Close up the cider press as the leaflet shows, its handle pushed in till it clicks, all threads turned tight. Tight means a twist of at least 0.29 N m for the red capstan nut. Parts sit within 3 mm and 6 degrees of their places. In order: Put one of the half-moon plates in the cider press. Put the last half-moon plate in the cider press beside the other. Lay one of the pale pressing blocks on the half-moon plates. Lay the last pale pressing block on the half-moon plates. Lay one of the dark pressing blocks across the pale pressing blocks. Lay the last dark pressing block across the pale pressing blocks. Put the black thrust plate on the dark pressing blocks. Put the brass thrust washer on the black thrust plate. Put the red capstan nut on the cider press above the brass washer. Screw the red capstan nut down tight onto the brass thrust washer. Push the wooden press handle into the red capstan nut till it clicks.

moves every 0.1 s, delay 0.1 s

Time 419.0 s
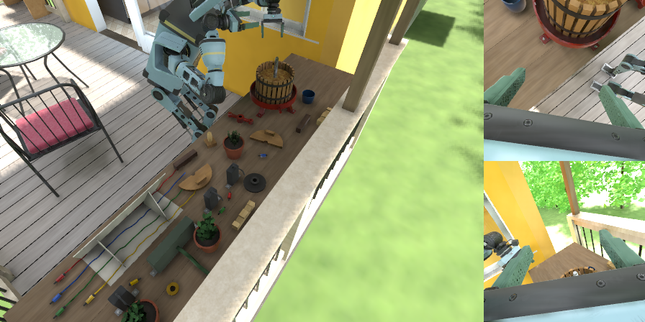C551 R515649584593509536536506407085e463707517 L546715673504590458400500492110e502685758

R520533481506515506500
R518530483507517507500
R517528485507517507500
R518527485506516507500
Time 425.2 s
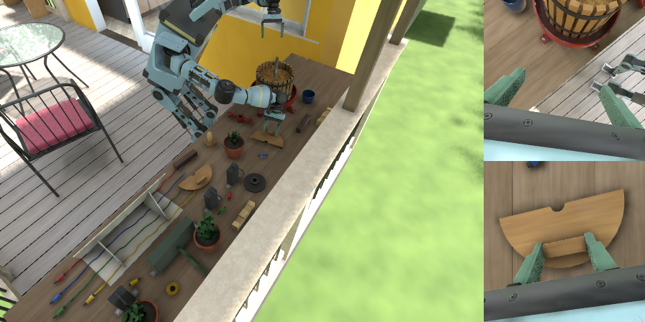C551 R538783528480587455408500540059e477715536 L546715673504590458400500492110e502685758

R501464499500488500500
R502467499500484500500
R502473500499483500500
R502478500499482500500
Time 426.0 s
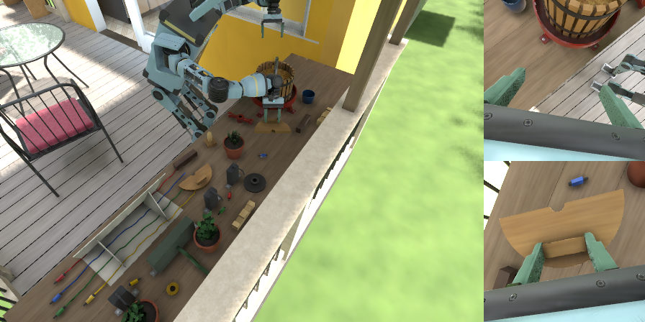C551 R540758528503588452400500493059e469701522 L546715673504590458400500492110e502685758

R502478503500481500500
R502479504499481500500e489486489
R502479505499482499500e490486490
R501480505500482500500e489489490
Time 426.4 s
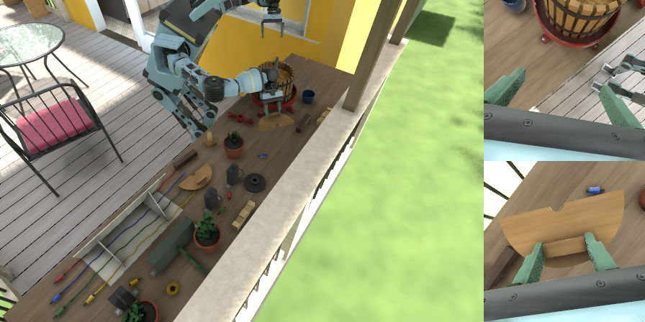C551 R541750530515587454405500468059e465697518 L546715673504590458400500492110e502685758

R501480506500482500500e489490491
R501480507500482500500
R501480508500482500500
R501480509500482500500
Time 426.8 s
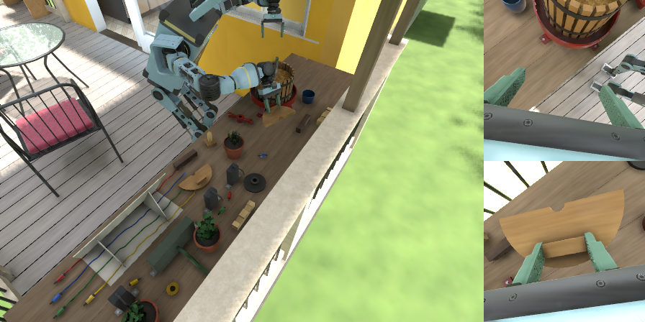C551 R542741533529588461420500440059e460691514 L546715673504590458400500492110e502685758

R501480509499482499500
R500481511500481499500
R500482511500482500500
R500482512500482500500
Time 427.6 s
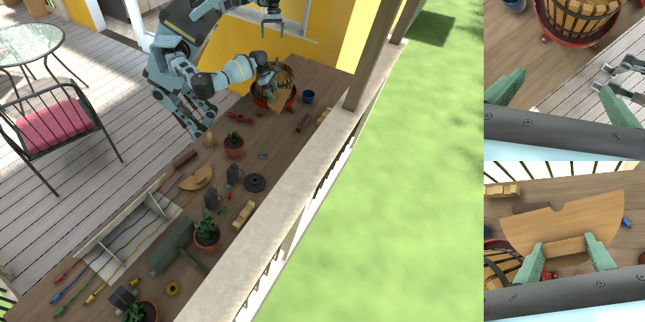C551 R542726542544588481461500408059e454687510 L546715673504590458400500492110e502685758

R498486516500482500500e496494498
R498486517500482500500e499494500
R498486518500482500500e499495500
R498487518500482500500
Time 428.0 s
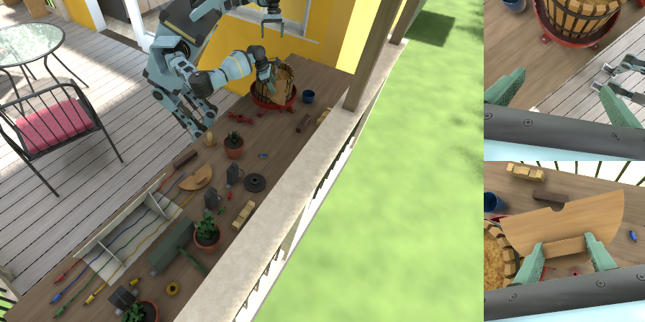C551 R541720549548588494489500401059e453684509 L546715673504590458400500492110e502685758

R498488519500482499500
R498490519500481500500
R498489520500481500500
R497489520500482500500
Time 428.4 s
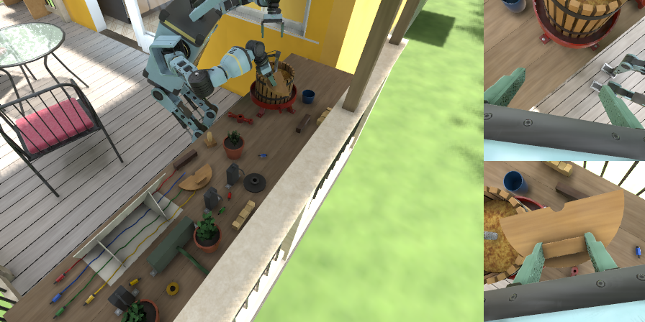C551 R540715558548588508517500401059e453683510 L546715673504590458400500492110e502685758

R497490521500482499500
R497491521500482499500
R497491520500482500500
R496491520500481500500
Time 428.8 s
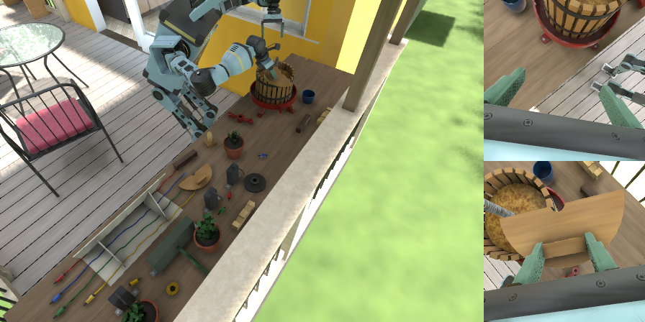C551 R539710568543587522547499412059e457683512 L546715673504590458400500492110e502685758

R496492520500481500500
R496492521501482500500
R496492523501482500500e510496508
R495493528500483500500
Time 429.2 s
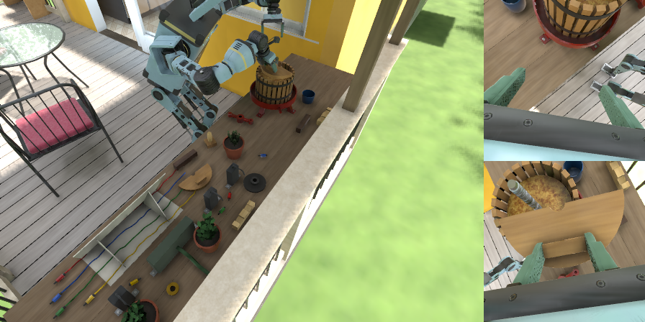C551 R538707576536587533568500426059e460683514 L546715673504591458400500492110e502685758

R495494532500485500500
R496502525500491500500
R498510513
R499509504
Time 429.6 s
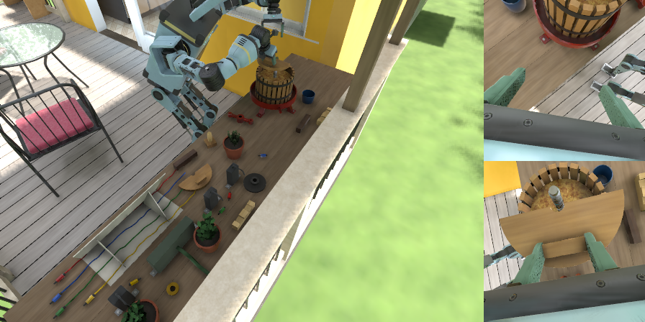C551 R536705588528588539582500442059e465682519 L546715673504590458400500491110e502685758

hold
R500500500
hold
R501501501
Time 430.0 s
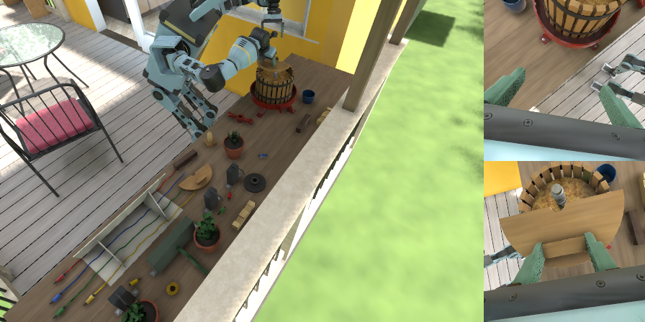C551 R536708589528587540582500442059e465683519 L546715673504590458400500492110e502685758

R505506503
R509513506
R509518508
R507521508
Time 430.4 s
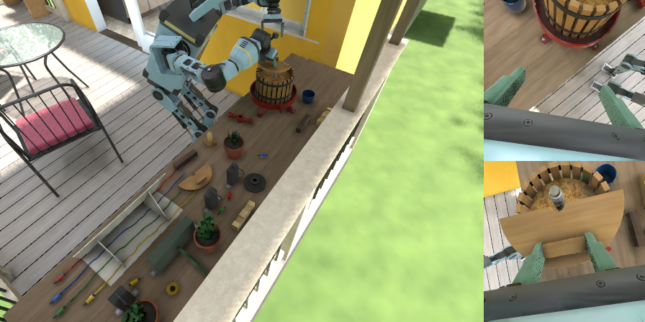C551 R538711591528588540582500442059e467684520 L546715673504590458400500492110e502685758

R505522505501500499500
R503522504
R501522502
R500520501
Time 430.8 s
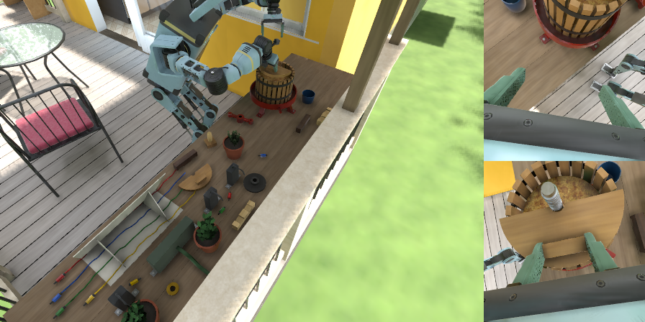C551 R540721593528587540582500442059e468690521 L546715673504590458400500492110e502685758

R500518500
R500516500
R500516500
R500515500e499504499
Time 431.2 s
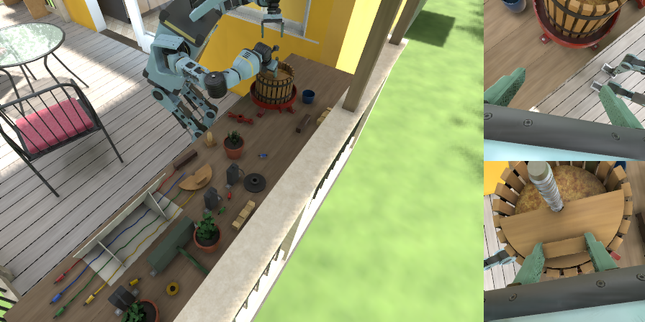C551 R540730593528587540582500443059e468695521 L546715673504590458400500492110e502685758

R500514499
R500510499
R500507500
R500504500500500500510
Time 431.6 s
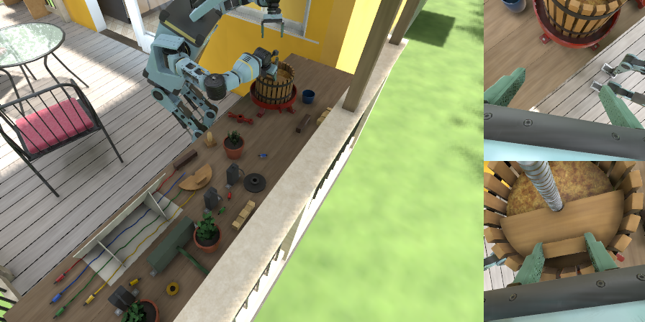C551 R540736593528587540582500442059e467696520 L546715673504590458400500492110e502685758

hold
hold
hold
hold
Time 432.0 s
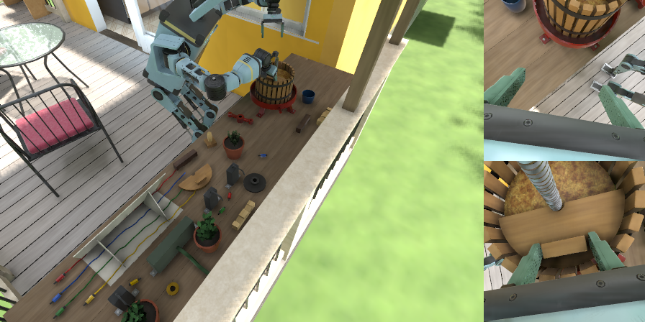C551 R540737593528587540582500442069e468697520 L546715673504590458400500492110e502685758

hold
R498491498 L500498511500499500500
R496481495 L500496523500497500500
R492474489 L499494537500494500500
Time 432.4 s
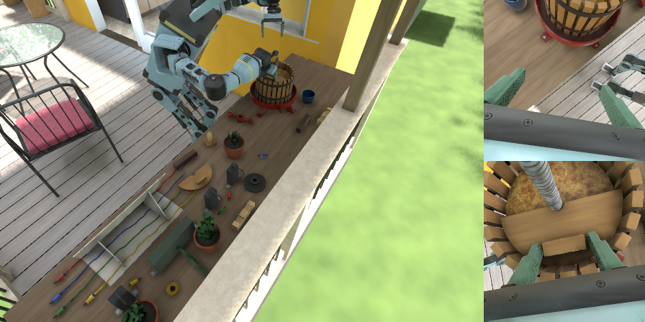C551 R539733592528587540582500442069e467695519 L546714678505590458401500489110e499686761

R487473481500502500500 L499493546500491500500
R481481468500508501500 L500492550500489500500
R477489459500513500477 L500492552500489500500
R479496460500517500500 L500492552501489500500
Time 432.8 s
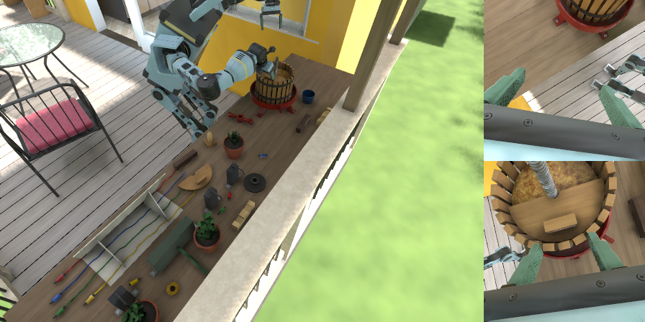C551 R533725582531587538577500436069e460692514 L546711697510590458403500476110e490687769

R482499465500518500500e467495481 L500495552501488500500
R484501469500519501500 L501500551500489500500
R485501470500519501500 L501505546500491500500
R485502471500519500500 L500510531
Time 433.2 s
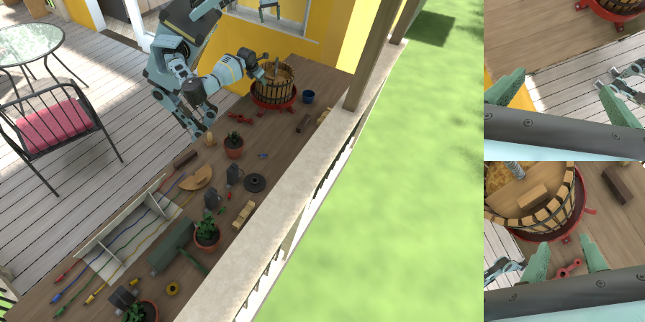C551 R524724565541587527553501415046e442690503 L546710722518590461409500459110e474689778

R485501470499519500500 L500512516501498500500
R484502470499519501500 L500509506
R484502470500519501500
R484503470500519500500
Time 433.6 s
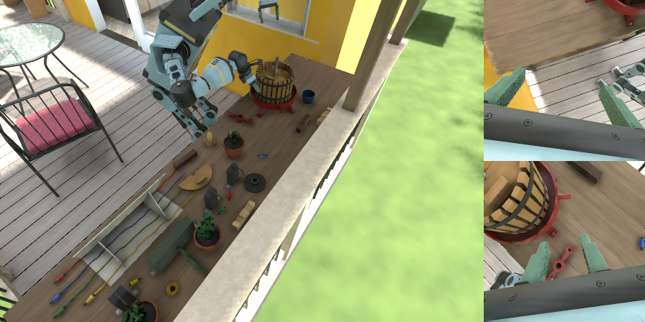C551 R517725552547587513526500404046e431691499 L546714726518591462409500457110e471690779

R484503470500519500500 L500500500
R484502470500519500500
R484503470500519500500
R484503470500519500500
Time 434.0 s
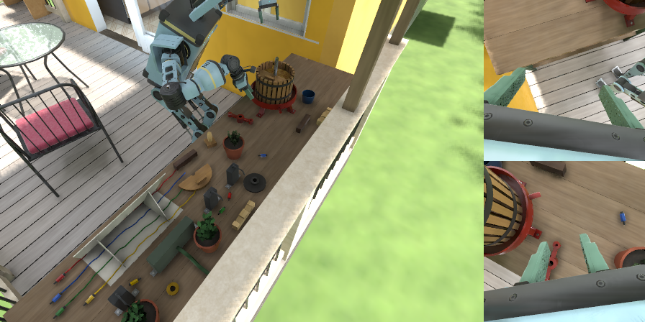C551 R511726540549587501501500400046e423691497 L546714726518591462409501457110e471690779

R484503470500519501500e481497498
R483503470500519501500
R483502470499519500500
R483503471500519500500
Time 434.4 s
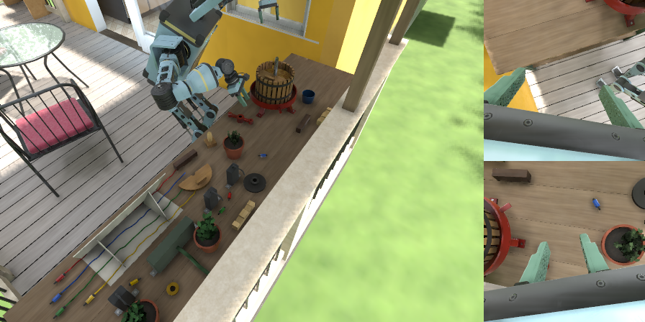C551 R504727526547588487472501404046e413691496 L546714726518591462410501457110e471691779

R483503470500520501500
R482503470500520501500
R482502471500519500500
R482502471500519500500
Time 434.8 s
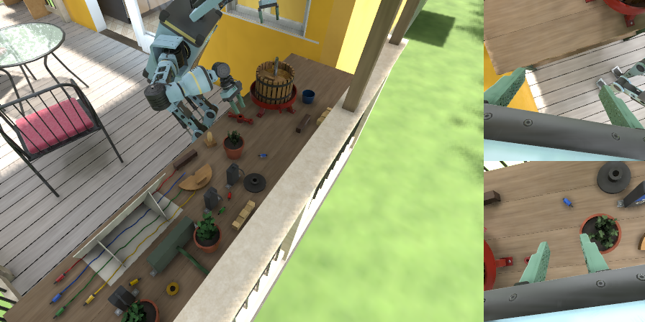C551 R495728512539588473442500419046e404692496 L546714726518591462410501457110e471690779

R482503471500519500500
R482503471500519500500
R482503470500519500500
R482503471500519500500
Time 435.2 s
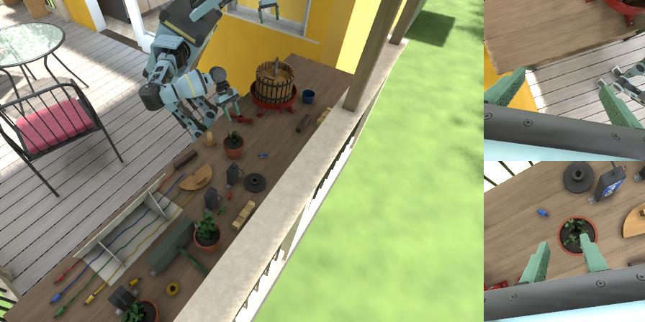C551 R487730499530588463421501439046e398692497 L546714726518591462410501457110e471690779

R482503471500519501500
R482503471500519501500
R481503472500519500500
R481504472500519500500
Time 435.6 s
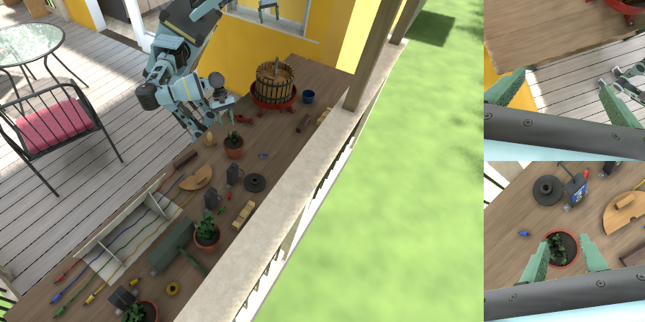C551 R479731486517588456407500464046e394692497 L546714726518591462410501457110e471690779

R482506472500519500500
R482507473500519500500
R482508474500519500500
R482510474500520500500
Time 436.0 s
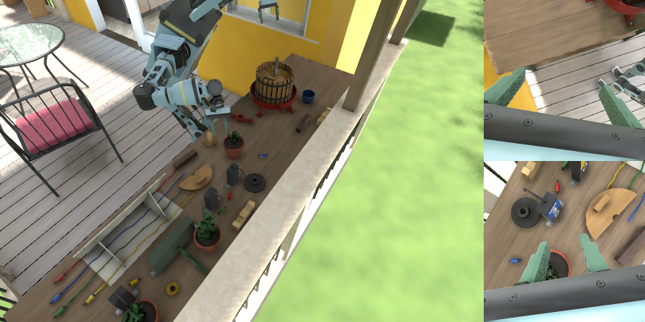C551 R472733475506588453401500489046e392692498 L546714726518591462410501457110e471690779

R483512474500519500500
R483514475500519501500
R483515477500519500500
R485518479500519500500
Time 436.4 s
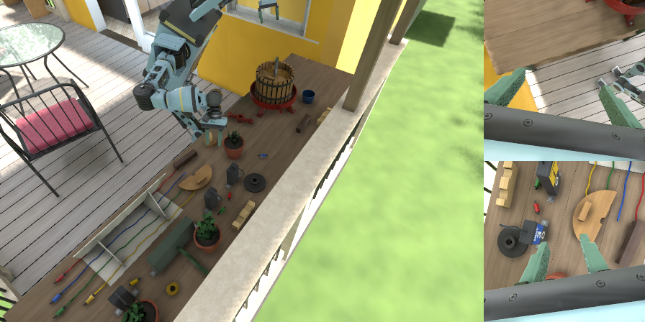C551 R463740463490588454402500522046e392693498 L546714726518591462410501457110e471690779

R485520479500519500500
R487522481500519500500
R488525484500519500500
R489531486500519500500
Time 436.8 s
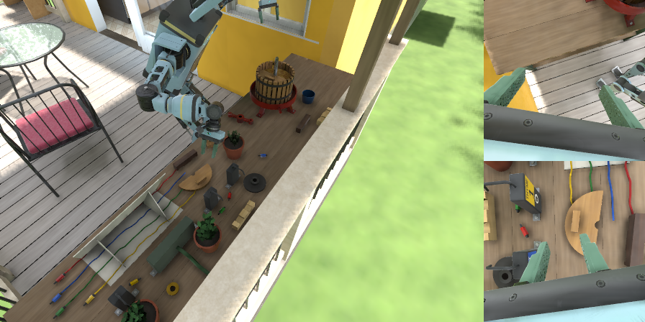C551 R457750455477588459413500550046e396694497 L546714726518591462410501457110e471690779

R490536487500518500500
R492542490500515500500e516506497
R494545493500511500500e516505498
R498537497500506499500
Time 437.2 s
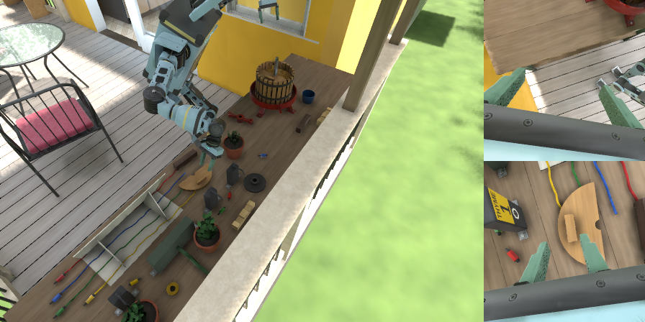C551 R453767450468588466427500568046e402697496 L546714726518591462410501457110e471690779

R500526500
R500513500
hold
hold
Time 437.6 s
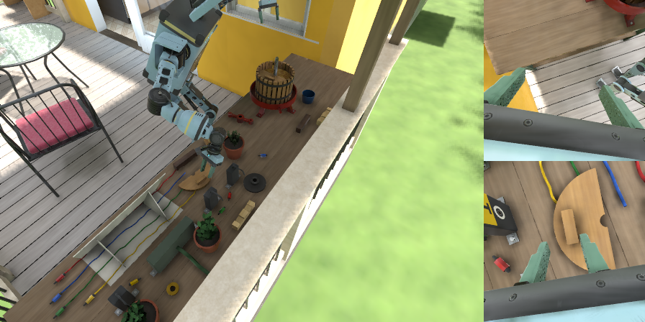C551 R453775449467588466428500570046e405698496 L546714726518591462410501457110e471690779

hold
R495507501500501500500
R490515500
R489518498
R492517496
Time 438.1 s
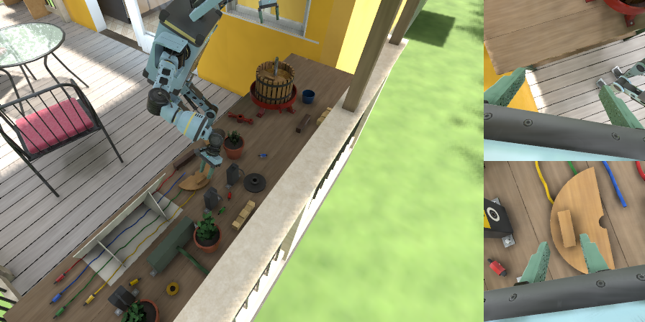C551 R451778450467588466429500570046e404699496 L546714726518591462410501457110e471690779

R494514496
R496510496
R498505498
hold
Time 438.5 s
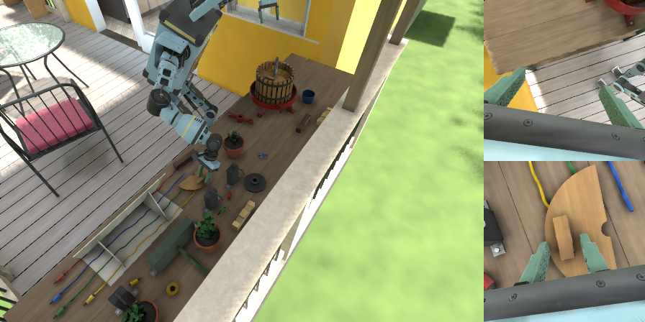C551 R448784448467588466429500570046e404700496 L546714726518591462410501457110e471690779

R500500500500501500500
R500500500500501500460
R500500500500500500460
R500500500500500500460
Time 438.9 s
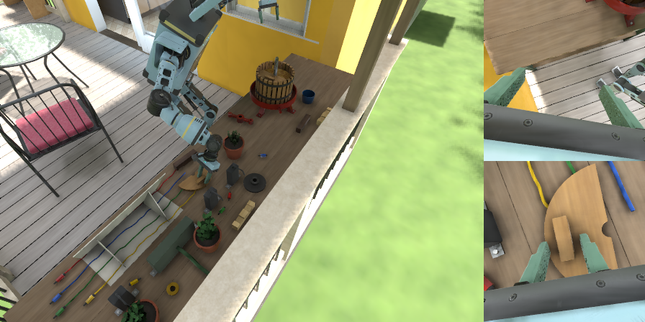C551 R448784448467588467429500571035e405700496 L546714726518591462410501457110e471690779

R500500500500500500473
hold
hold
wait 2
R500489500
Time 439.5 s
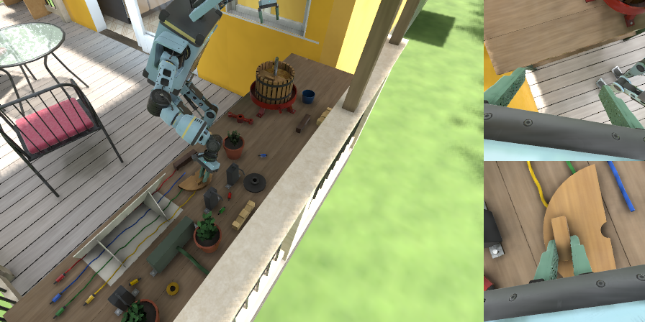C551 R447784448467588467429500571020e405700496 L546714726518591462410501457110e471690779

R500476500
R501462501500498500500
R503453505500496501500
R507448510500493501500
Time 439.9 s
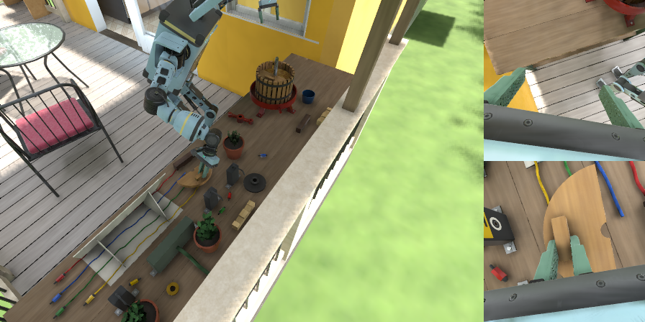C551 R448772448468588466428500569020e401698497 L546714726518591462410501457110e471690779

R510448514500491500500
R513451519500490500500
R516454524500490500500
R520457529500490501500
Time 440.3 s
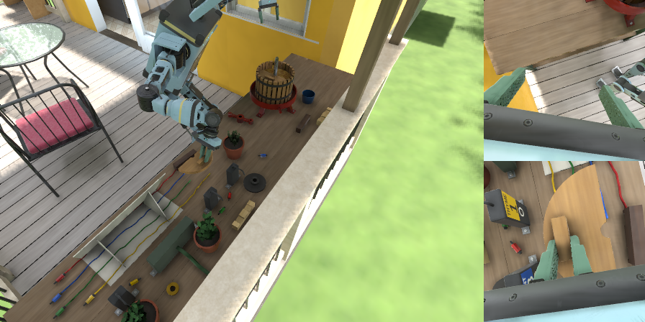C551 R453750456473588462419500558020e395694497 L545714726518591462410501457110e471690779

R522461533500490501500
R524465536500490500500
R525469538500490500500
R527472540500490500500
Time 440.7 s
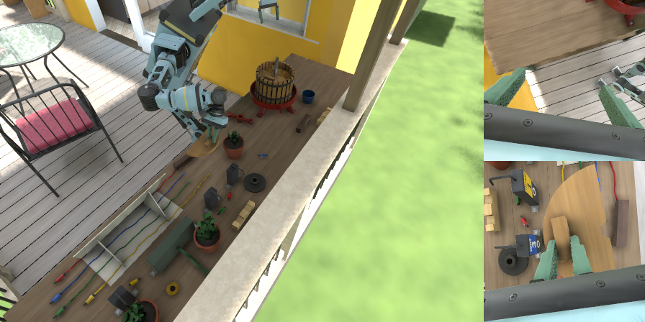C551 R464732473480588458410500544020e399693497 L546714726518591462410501457110e471690779

R527476541500490500500e526494497
R525480537500491500500e525488499 Le499499500
R522484533500492501500e523483500 Le500501500
R522484533500493501500e525482502
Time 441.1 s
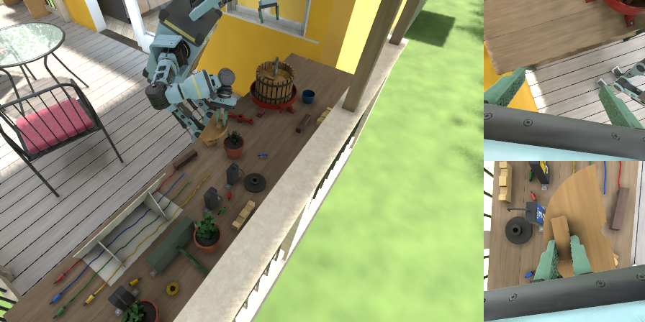C551 R474724487485588455405500532020e407690496 L546714726518591462409501457110e471690779

R525482537500492500500e527479503
R528482542500490500500e531478505
R529482544500490500500e535477508
R529484544500491500500e536475511
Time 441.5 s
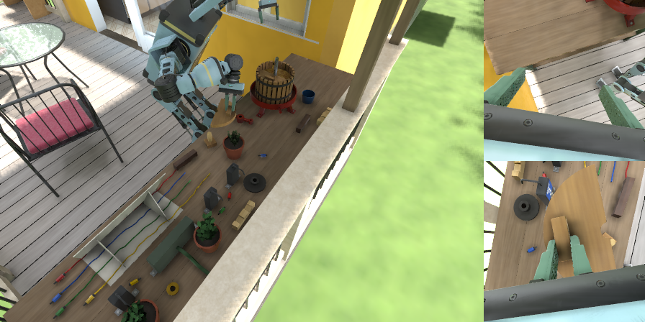C551 R487716507492588454402500517020e423679499 L546714726518591462410500457110e471691779

R529487543500492500500e536474514
R525492539500495500500e533475516
R517500528501497500500e523482513
R510505516
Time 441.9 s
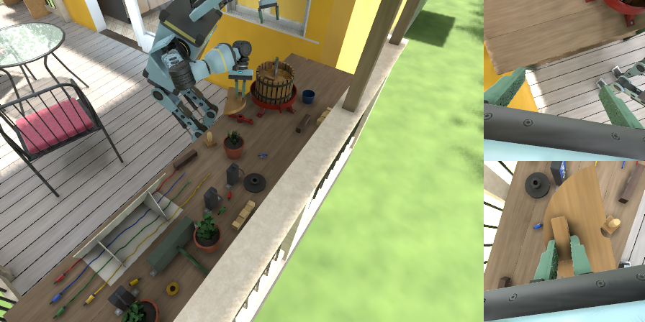C551 R498712523496588453400500509020e437668505 L546714726518591462410501457110e471690779

R504505506500500500500
hold
hold
hold
B500497504
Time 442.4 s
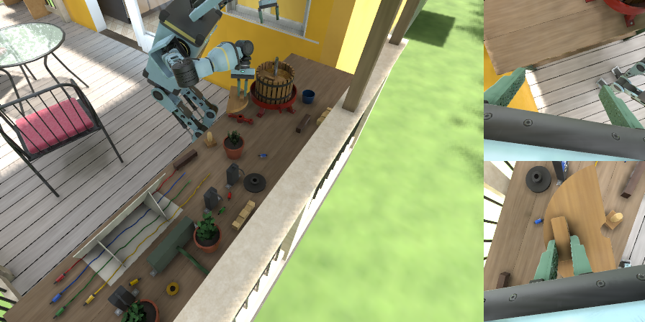C551 R499714525496588453400500509020e439668506 L546714726518591462409501457110e471690779

B502492514
B504484527
B506478539
B508473547
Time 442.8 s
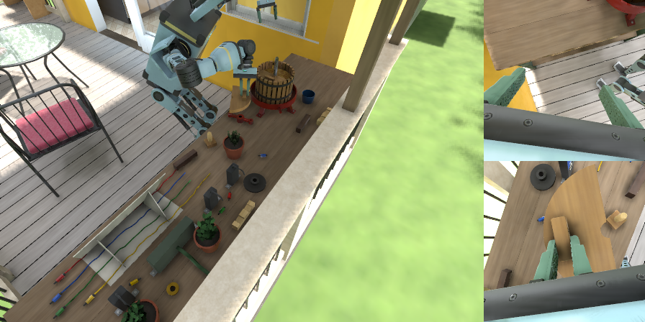C551 R503713526498588453400500505020e444668503 L542714728520591463411500454110e465690778

B509469553
B509468556
B509469555
B508471551
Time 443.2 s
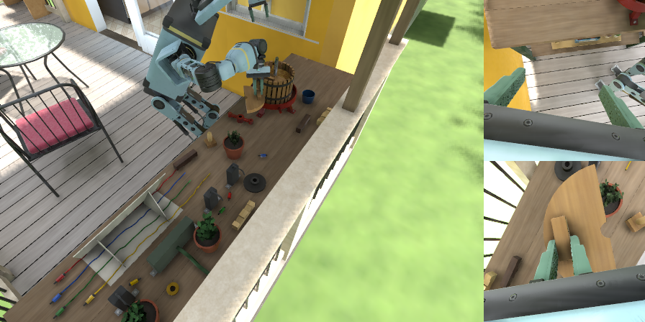C551 R524714528506588453401500487020e473668496 L526714735526591467421501439110e439690770

B507475543
B505481534
B503488522
B501495510
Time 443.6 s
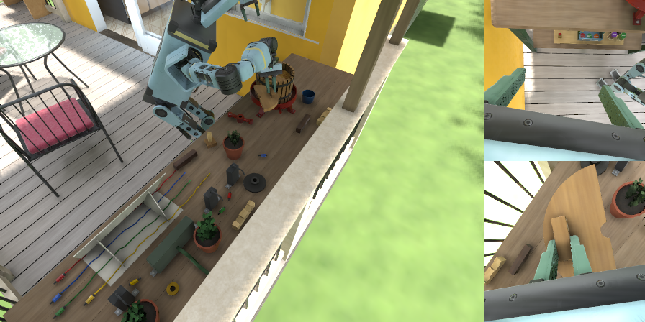C551 R537714532511588455403500476020e486668495 L515714738530591470428501430110e427690764

hold
hold
hold
hold
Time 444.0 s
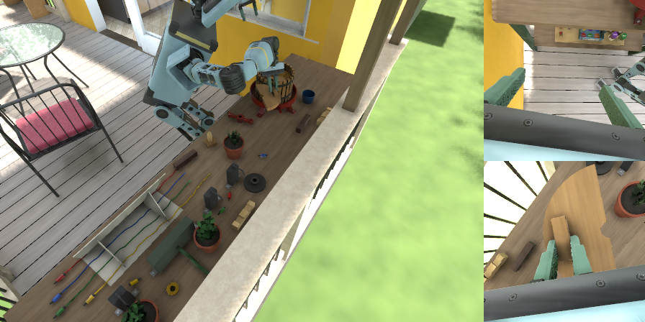C551 R538713534512588455403500474020e489668495 L513714739530591471430501429110e425690763

R502496511500499500500
R505491524500498500500
R509487537499495500500
R511485545500492500500e518476534
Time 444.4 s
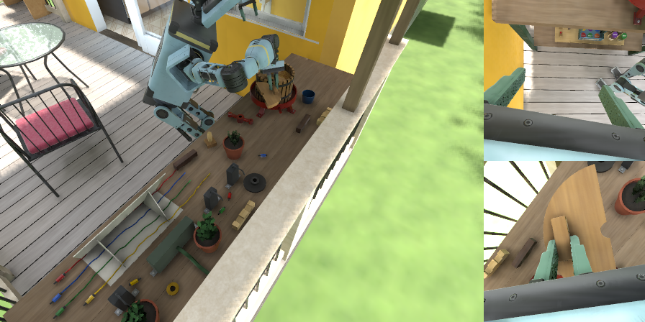C551 R539712539513588455404500473020e492667499 L513714739530591471430501429110e425690763

R511483549500489500500e517473539
R512482551500488500500e517479540
R512483552500488500500
R512483551500488500500
